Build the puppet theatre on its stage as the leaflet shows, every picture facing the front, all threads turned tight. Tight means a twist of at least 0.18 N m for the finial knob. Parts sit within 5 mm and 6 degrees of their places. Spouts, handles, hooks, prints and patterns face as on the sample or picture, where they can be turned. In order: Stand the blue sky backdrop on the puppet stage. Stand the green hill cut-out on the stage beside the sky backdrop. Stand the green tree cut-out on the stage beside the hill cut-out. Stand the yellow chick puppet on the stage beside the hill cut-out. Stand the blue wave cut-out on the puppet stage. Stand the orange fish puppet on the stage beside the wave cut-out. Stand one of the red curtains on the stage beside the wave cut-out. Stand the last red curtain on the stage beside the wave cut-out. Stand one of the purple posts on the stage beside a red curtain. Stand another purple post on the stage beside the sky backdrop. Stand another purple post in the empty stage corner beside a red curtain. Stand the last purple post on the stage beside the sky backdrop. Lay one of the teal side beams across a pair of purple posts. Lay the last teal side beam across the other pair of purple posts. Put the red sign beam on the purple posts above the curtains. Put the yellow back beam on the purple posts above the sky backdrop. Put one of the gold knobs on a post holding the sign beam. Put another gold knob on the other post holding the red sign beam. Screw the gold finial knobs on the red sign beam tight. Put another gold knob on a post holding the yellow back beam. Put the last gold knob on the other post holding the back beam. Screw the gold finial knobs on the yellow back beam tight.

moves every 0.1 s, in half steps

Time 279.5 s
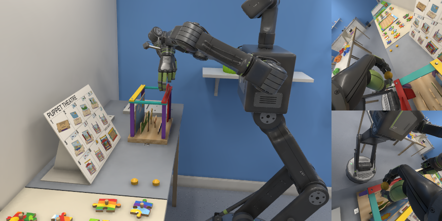C519 R505582640500600501563500422020t515530624i523566626m506565625r490542558l478541553e552557682 L497583573500600500505500600019t515468623i524435625m506435625r490457556l478458551e523523531

Rr500499501 Li499505499
Lt501489497
hold
hold
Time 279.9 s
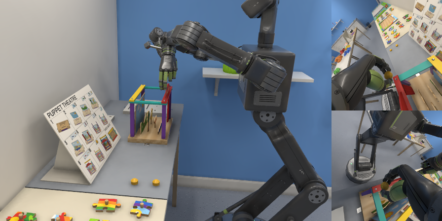C519 R505583643500600500563500422020t515530624i523566626m506565625r490541559l479540553e552557682 L498583576500600499505501600019t515468623i524435625m506434625r490457556l478458551e523523531

hold
hold
hold
R506510502e506496505 L507510501
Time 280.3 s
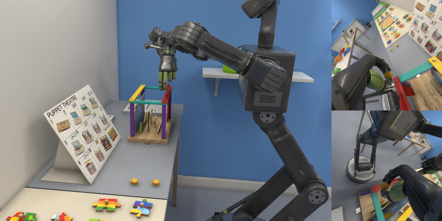C519 R505583642500600500563500422020t515530624i523566626m506565625r490541559l479540553e553557682 L498583576500600500505500600019t515468623i524435625m506434625r490457556l478458551e523523532

R507522504e510494509 L508522499e492520503
R507526507e510498509 L508524499e490526502
R507522507501498499500e507500507 L507518501500500503500e492522503
R506512502 L506510500
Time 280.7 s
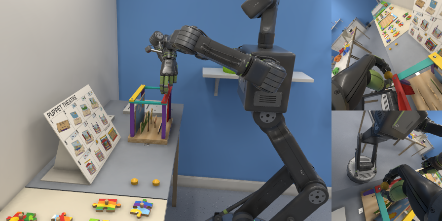C519 R506588644500600500563500423020t515530624i523566626m506565625r490541559l479540553e555556685 L499588577499600500505501600019t515468623i524435625m506434625r490457556l478458551e522527532

L504502498500500500500
hold
hold
Lt501491497
hold
